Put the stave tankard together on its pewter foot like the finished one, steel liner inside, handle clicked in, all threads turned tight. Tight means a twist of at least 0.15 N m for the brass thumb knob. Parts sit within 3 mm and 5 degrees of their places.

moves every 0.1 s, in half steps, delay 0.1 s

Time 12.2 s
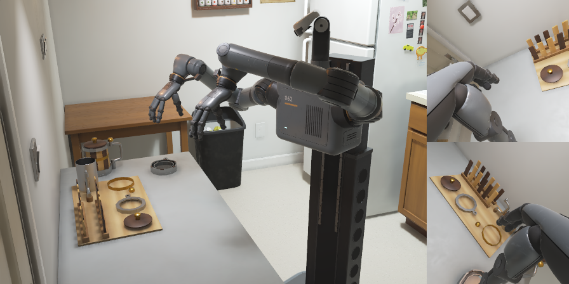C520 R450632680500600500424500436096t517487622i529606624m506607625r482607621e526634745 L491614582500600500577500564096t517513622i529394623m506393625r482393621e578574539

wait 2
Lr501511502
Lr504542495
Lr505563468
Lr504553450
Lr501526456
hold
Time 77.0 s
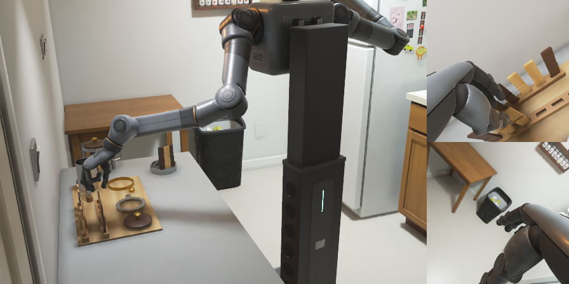C520 R631568800500600500451500587096t517487622i529606623m506607625r482607621e681570714 L398663587500600500594500533021t516472624i525435625m506435625r487460567e509597597

L500530500t501494499i500503499m500503499r500500499
L500524502t500498500i500502500m500502500r500500501
Lt500497499m500502499r500499500
Lt501492498i500504499m500504499r500500498
Lt500499500i500501500m500501500r500500499
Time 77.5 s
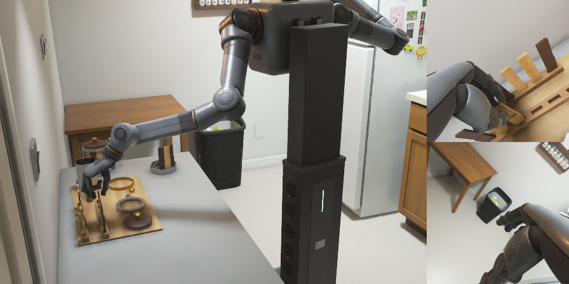C520 R631568800500600500451500587096t517487622i529606623m506607625r482607621e681570714 L398668587500600500594500533014t517468623i525437625m506437624r487459567e508599599

Lt500497499i500502499m500502499
L500500498t499503501i500499501m500500501r500500502
Lt500499501i500503501m500504501r500500501
Lt500499501
Lt500497501i499506500m500505500
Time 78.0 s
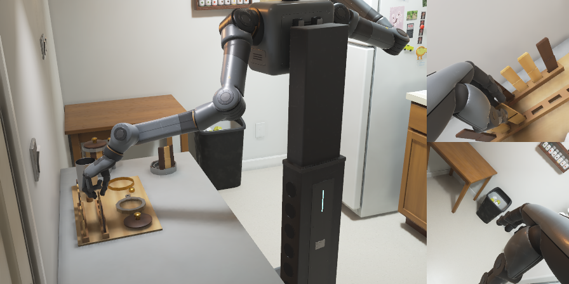C520 R631568800500600500451500587096t517487622i529606623m506607625r482607621e681570714 L398668587500600500594500533007t517465624i525440625m506442625r487460567e508599599

Lt500496500i499507499m500506499
Lt500495500i499507500m500506500
Lt500497499i500502499m500501499
Lt501490497i500503498m500502498r500500498
Lt502484494i500506497m500505496r500500497
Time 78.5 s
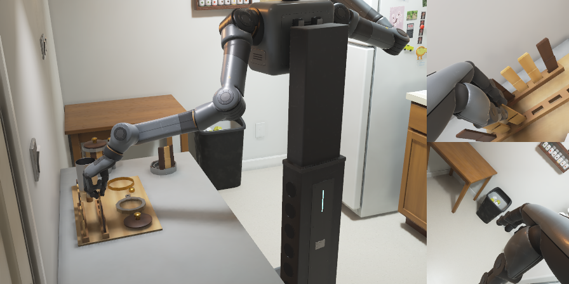C520 R631568800500600500451500587096t517487622i529606623m506607625r482607621e681570714 L398668587500600500594500533002t517463624i524445625m506445625r487460566e508599599

Lt502483494i499507497m500507497
Li499509497m500508497r500500497
Lr500500497
hold
Lr500500497
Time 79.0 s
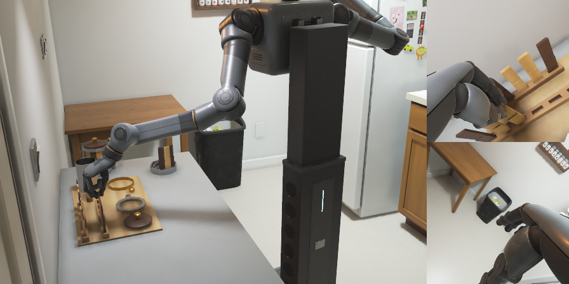C520 R631568800500600500451500587096t517487622i529606623m506607625r482607621e681570714 L398668587500600500594500533000t517461624i524445625m506445625r487460562e508599599

hold
hold
L500478500m500507496r500499498
L500456504500504500500
L500450520500518502500
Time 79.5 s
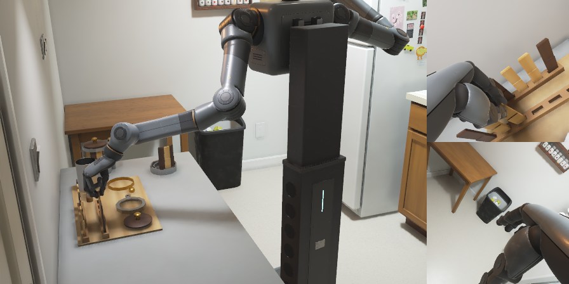C520 R631568800500600500451500587096t517487622i529606623m506607625r482607621e681570714 L398664587500600500595500532000t517461624i524445625m506445624r487459558e509597597

L498456538500536500500r500499498
L496472555500552500500
L495488565502560500500
L493496567502562500500
L493498567500562500500
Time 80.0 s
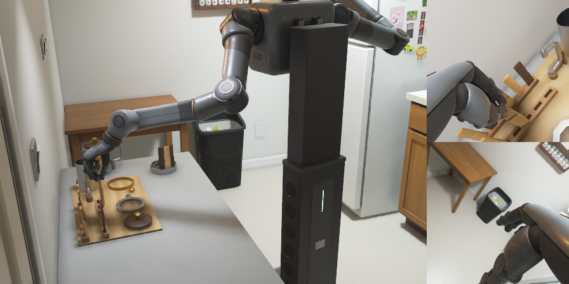C520 R631568800500600500451500587096t517487622i529606623m506607625r482607621e681570714 L397657600499600500600501491000t517461624i524445625m506445624r487458556e507586587

L495498567500564500500
L495498567502564500500
L495498567502564500500
L494498569502564500500
L494496569502562500500
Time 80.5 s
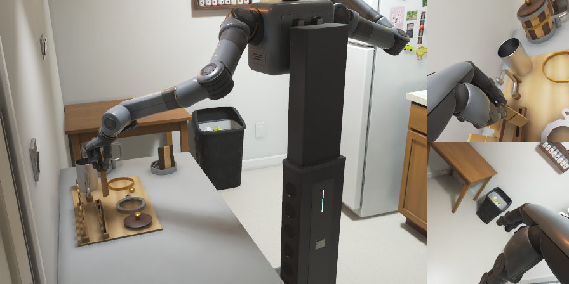C520 R631568800500600500451500587096t517487622i529606623m506607625r482607621e681570714 L396657618499600500577501436000t517461624i524445625m506445624r487458556e493576585

L496496569502562500500
L504496574502562500500
L513496577502562500500
L523498580500560502500
L532496585500560502500
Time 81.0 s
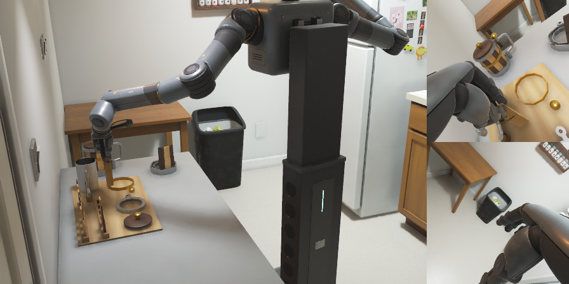C520 R631568800500600500451500587096t517487622i529606623m506607625r482607621e681570714 L397656639499600502528502404000t517461624i524445625m506445624r487458556e481579593

L544496590500556500500
L553496593502552498500
L561496592502550498500
L569496593502546500500
L575498592502542500500e486504516
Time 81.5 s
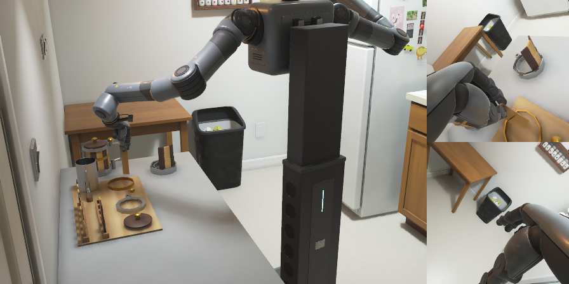C520 R631568800500600500451500587096t517487622i529606623m506607625r482607621e681570714 L411655664499600503477502403000t517461624i524445625m506445624r487458556e476581599

L577500590502538500500e484504518
L571506579502534500500
L560512568502528500500
L539522546502518498500
L521528524500510498500
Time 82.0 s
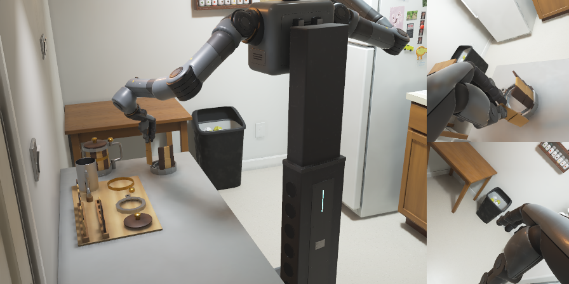C520 R631568800500600500451500587096t517487622i529606623m506607625r482607621e681570714 L431658686500600504446503416000t517461624i524445625m506445624r487458556e472584605

L509520507
hold
hold
L500498500
hold
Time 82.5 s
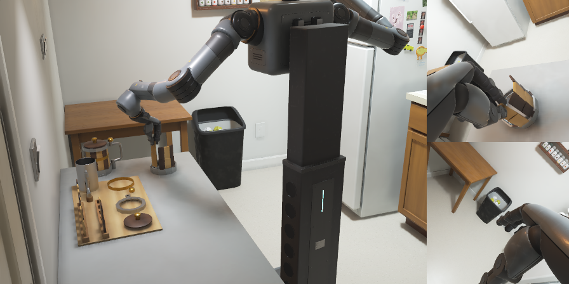C520 R631568800500600500451500587096t517487622i529606623m506607625r482607621e681570714 L432660687501600503445503417000t517461624i524445625m506445624r487458556e472585606

hold
hold
L498500500
hold
hold
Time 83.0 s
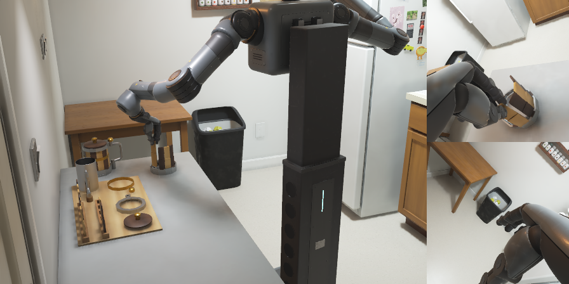C520 R631568800500600500451500587096t517487622i529606623m506607625r482607621e681570714 L432660688501600503445503417000t517461624i524445625m506445624r487458556e472585606

hold
L502500504
L503502510500500502500
L503504512
L505504509498500500500
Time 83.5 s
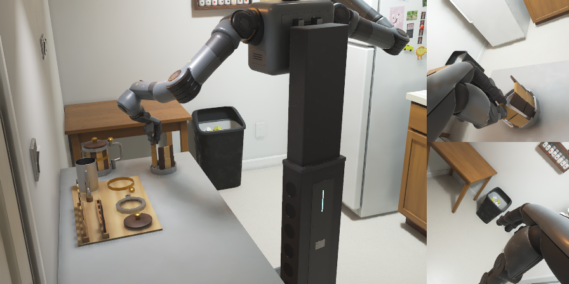C520 R631568800500600500451500587096t517487622i529606623m506607625r482607621e681570714 L432661689500600504445503417000t517461624i524445625m506445624r487458556e472585607

L505506508
L505506508
L502508504
L502510502
L502510500
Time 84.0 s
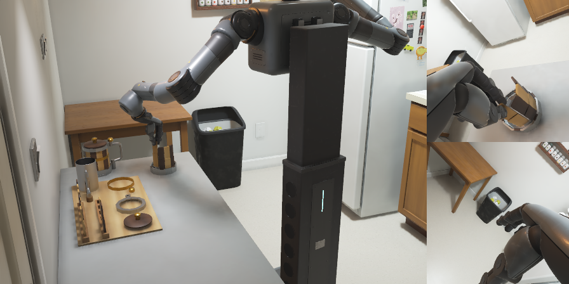C520 R631568800500600500451500587096t517487622i529606623m506607625r482607621e681570714 L433663691500600503445502417000t517461624i524445625m506445624r487458556e472587608

L500506498i499509496m500506497r500499500
L498504498
L500506498
L500508500
L500510500
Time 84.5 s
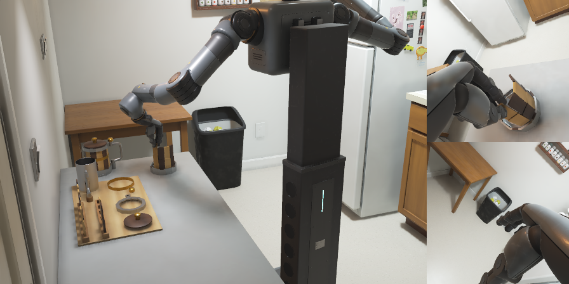C520 R631568800500600500451500587096t517487622i529606623m506607625r482607621e681570714 L433664690500600503445502417000t517461624i524445625m506445624r486457556e472587609

L500510500
L500510500
L502510502
L502512500
L502510500
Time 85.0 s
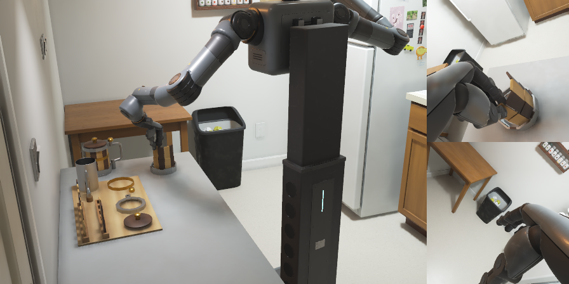C520 R631568800500600500451500587096t517487622i529606623m506607625r482607621e681570714 L433668690500600503445502417000t517461624i524445625m506445624r486457556e472589610

hold
hold
hold
hold
hold
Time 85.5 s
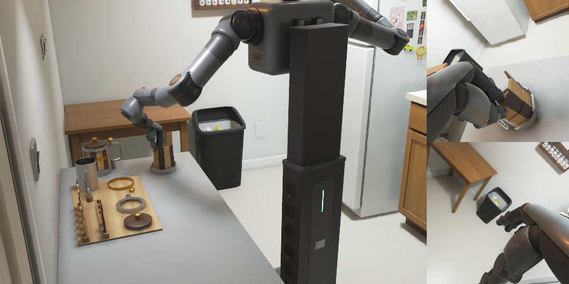C520 R631568800500600500451500587096t517487622i529606623m506607625r482607621e681570714 L434668690500600503445502417000t517461624i524445624m506445624r486457556e472589610

L500502498
hold
hold
hold
Lt502491497i500505498m500504498
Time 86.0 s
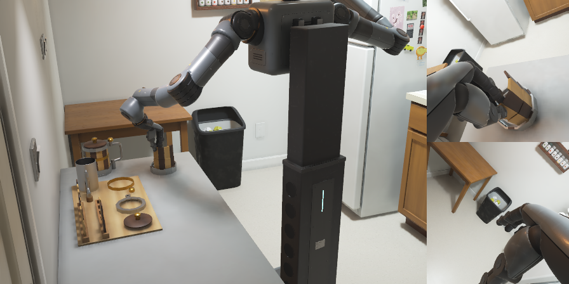C520 R631568800500600500451500587096t517487622i529606623m506607625r482607621e681570714 L434668690500600503445502417000t517461624i524445624m506445624r486457556e472589610

Lt500498500i500501500m500501500
Lt500501500i500499500m500499500
Lt500502500i500499500m500498500
Li500498500m500498500
Lt500502500i500497500m500497500
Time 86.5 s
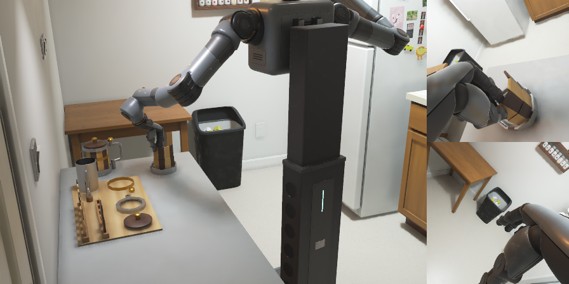C520 R631568800500600500451500587096t517487622i529606623m506607625r482607621e681570714 L434668690500600503445502417004t517464624i524443625m506443624r486457556e472589610

Lt500507500i501493500m500493500r500501503
Lt500508500i501493500m500492500r500502506
Lr500503507
Lr500502506
Li500499500r500501504
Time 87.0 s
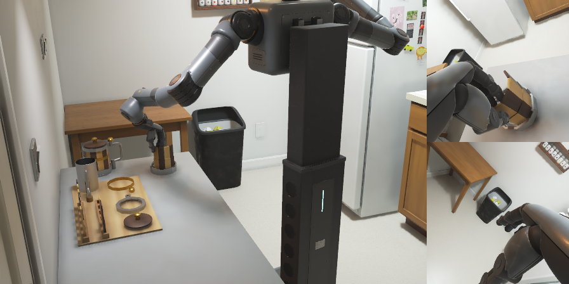C520 R631568800500600500451500587096t517487622i529606623m506607625r482607621e681570714 L434668690500600503445502417020t517471624i525435625m506435625r487460563e472589610

Lr500500503
hold
hold
hold
hold
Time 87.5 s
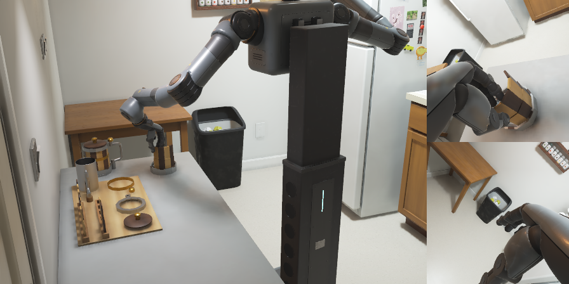C520 R631568800500600500451500587096t517487622i529606623m506607625r482607621e681570714 L433668690500600503445502417021t517472624i525435625m506435625r487460566e472589610

L500492500
L500472500
L497458492500492500500
L493458473500476500500
L490466451500460500500
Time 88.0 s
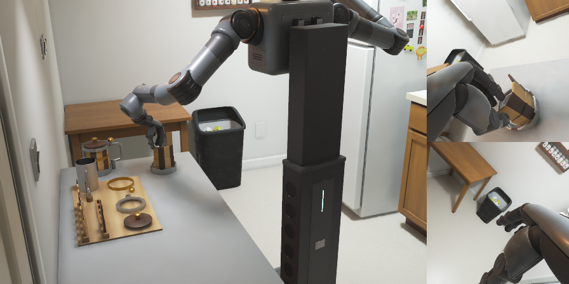C520 R631568800500600500451500587096t517487622i529606623m506607625r482607621e681570714 L433661688500600502452502412021t517472624i525435625m506435625r487460566e474585604

L489480437500448500500
L486492431500442500500
L484496431500440500500
L484498433500442500500
L484500433500442500500
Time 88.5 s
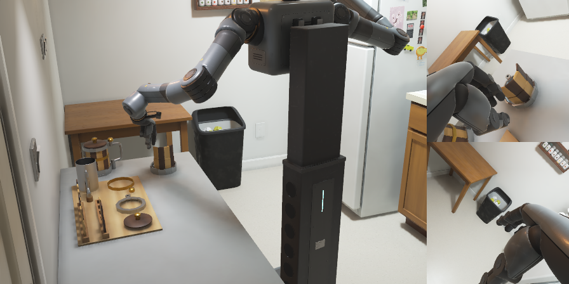C520 R631568800500600500451500587096t517487622i529606623m506607625r482607621e681570714 L429658669499600502504502400021t517472624i525435625m506435625r487460566e490581589

L484500431500440500500
L484498431498440500500
L484498431498440500500
L484500431500440500500
L484500429500442500500
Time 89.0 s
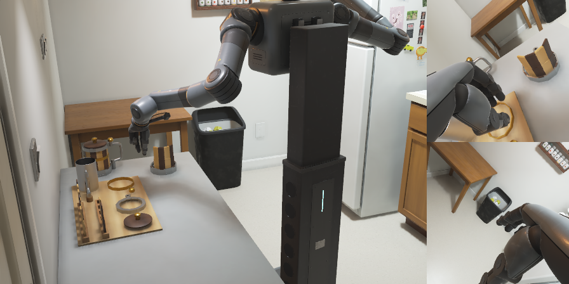C520 R631568800500600500451500587096t517487622i529606623m506607625r482607621e681570714 L425657652499600501553502415021t517472624i525435625m506435625r487460566e509582584

L484498425498442500500
L483500419498442500500
L480500414500444500500
L479500406500446500500
L477500402500450500500
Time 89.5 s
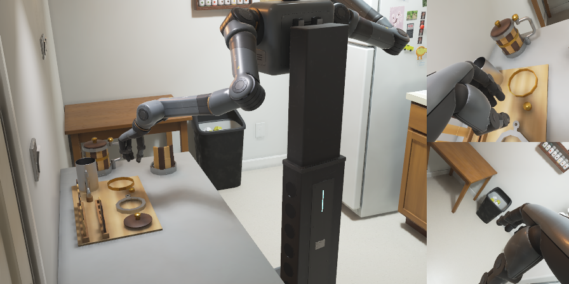C520 R631568800500600500451500587096t517487622i529606623m506607625r482607621e681570714 L420657629498600501589502455021t517472624i525435625m506435625r487460566e525590590

L476500398498452498500
L474500392498454498500
L473498388500458500500
L475498386500462500500
L473498386498464500500
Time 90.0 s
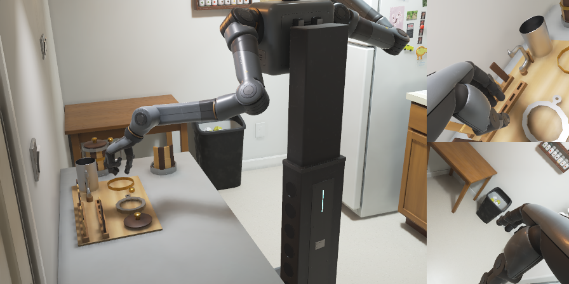C520 R631568800500600500451500587096t517487622i529606623m506607625r482607621e681570714 L413657600499600501600501497021t517472624i525435625m506435625r487460566e525593592

L473500386498466500500
L474504392500470500500
L477508404500474500500
L482514426498478500500
L489522453498486500500
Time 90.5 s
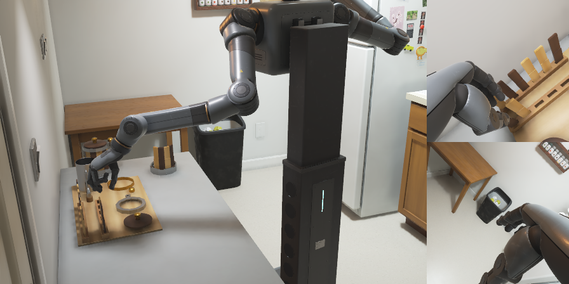C520 R631568800500600500451500587096t517487622i529606623m506607625r482607621e681570714 L406658571499600501597500526021t517472624i525435625m506435625r487460566e516593592

L493522477498494500500
L497512492
L500504500500500500500
hold
hold
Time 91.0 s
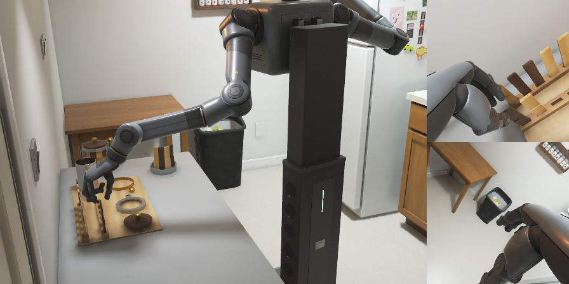C520 R631568800500600500451500587096t517487622i529606623m506607625r482607621e681570714 L405661566500600501595500531021t517472624i525435625m506435625r487460566e514594593

L498514500
L498530500t500496500i500503500m500503500
L498532502t500496499i500502499m500501499
L500526500t501491498i500504499m500504499r500500499
L500516500t500499500i500501500m500501500r500500501
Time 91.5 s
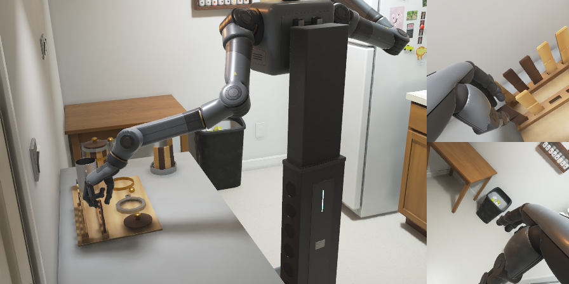C520 R631568800500600500451500587096t517487622i529606623m506607625r482607621e681570714 L405667566500600501595500531015t517469623i525437624m506436624r487460566e512595595

Lt500495499i500503500m500503500r500500499
Lt501492498i500505499m500504499r500500497
Lt500499500i500503500m500503500r500500501
Lt500500502i500503501m500504501r500500501
Lt499506502i500497501r500500502
